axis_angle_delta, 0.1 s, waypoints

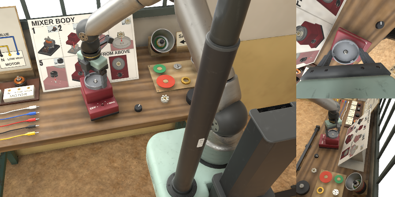R 419 344 125, 0 0 -100, -78 -63 0, 84. Camera -381 353 884, 64 -18 -74, -24 -97 3

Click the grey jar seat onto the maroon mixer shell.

position: 0.0 0.0 0.1; rotation: -0.96 0.07 -0.28 0.1; gripper: 9.8
